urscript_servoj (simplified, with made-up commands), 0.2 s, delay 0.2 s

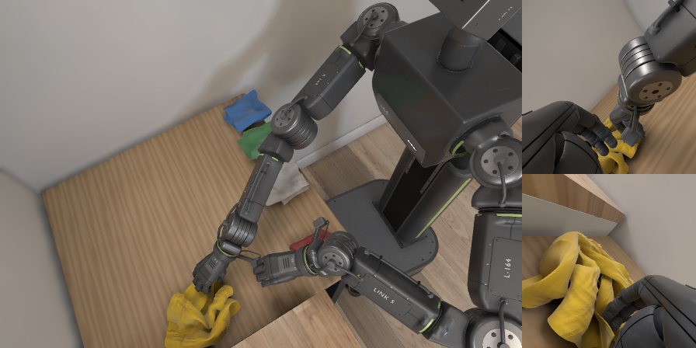R joints 63 -10 -74 32 28 -36 42, 686 99 836, 19 7 -98, 93 32 21, 26, tips 13 20 104, 18 58 105, 3 59 105, -10 59 102, -24 61 92. L joints 54 56 -64 121 34 -57 55, 531 152 962, 22 -15 -96, -93 26 -25, 30, tips 13 -18 104, 18 -61 105, 4 -60 105, -10 -61 103, -23 -63 92. Torso joints 732. Base. Camera 567 368 1802, -11 -48 -87, -92 38 -9
right: servoj([1.1001, -0.1789, -1.2932, 0.5663, 0.4843, -0.6219, 0.7257])
right: rq_move(173)
right: set_thumb([0.013, 0.020, 0.104])
right: set_index([0.018, 0.058, 0.105])
right: set_middle([0.003, 0.059, 0.105])
right: set_ring([-0.010, 0.059, 0.102])
right: set_little([-0.024, 0.061, 0.092])
left: servoj([0.9387, 0.9840, -1.1173, 2.1201, 0.5973, -0.9915, 0.9598])
left: rq_move(161)
left: set_thumb([0.013, -0.018, 0.104])
left: set_index([0.018, -0.061, 0.105])
left: set_middle([0.004, -0.060, 0.105])
left: set_ring([-0.010, -0.061, 0.103])
left: set_little([-0.023, -0.063, 0.092])
set_torso([0.732])
set_base([0.000, 0.000, 0.0000])

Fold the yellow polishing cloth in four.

right: servoj([1.1351, -0.2223, -1.3053, 0.4778, 0.6106, -0.6437, 0.6269])
right: rq_move(253)
right: set_thumb([0.015, 0.043, 0.097])
right: set_index([0.018, 0.046, 0.102])
right: set_middle([0.003, 0.053, 0.103])
right: set_ring([-0.010, 0.053, 0.102])
right: set_little([-0.024, 0.055, 0.092])
left: servoj([0.9386, 0.9844, -1.1171, 2.1220, 0.5964, -0.9927, 0.9608])
left: rq_move(162)
set_base([0.000, 0.000, -0.0001])
